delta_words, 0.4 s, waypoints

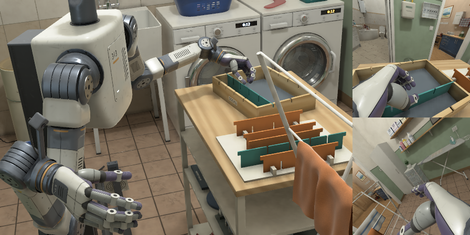R -123 502 736, 94 27 20, 22 -4 -97, 96, tips 15 -12 123, 21 106 124, 4 106 125, -13 107 122, -28 104 102. L 226 751 1827, 31 71 -63, -94 15 -29, 17, tips 16 -31 124, 21 -63 125, 4 -62 125, -12 -64 122, -28 -65 109. Base. Camera 851, -3 44 90, 100 8 0

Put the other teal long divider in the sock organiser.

R right 0 L right 6 up 24 near 34 tipaway 5 cw 7 tipleft 2 open 1t500500500i500499500m500500500r500500500l500500500 B500500500
